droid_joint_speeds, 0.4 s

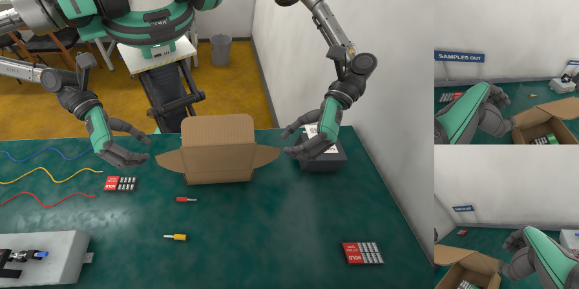R joints 62 86 -63 133 40 -38 114, 502 -204 214, 35 67 -66, 89 -46 0, 27, tips 15 26 124, 21 68 125, 4 68 125, -12 69 122, -27 71 109. L joints 109 25 -132 46 7 56 151, 656 103 210, -34 -66 -67, -89 46 0, 28, tips 15 -25 124, 21 -68 125, 4 -68 125, -12 -69 122, -27 -71 109. Torso joints 242. Base. Camera 823 -184 606, -51 28 -81, 50 87 -1

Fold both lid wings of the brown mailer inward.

[-0.67, -0.03, 0.69, 0.00, 0.02, -0.03, -0.06, 0.71, 0.000, 0.000, 0.000, 0.000, 0.000, 0.000, 0.000, 0.000, 0.000, 0.000, 0.000, 0.000, 0.000, 0.000, 0.000, 0.00, 0.00, 0.00, 0.00, 0.00, 0.00, 0.00, 0.71, 0.000, 0.000, 0.000, 0.000, 0.000, 0.000, 0.000, 0.000, 0.000, 0.000, 0.000, 0.000, 0.000, 0.000, 0.000, 0.000, 0.000, 0.000, 0.000]
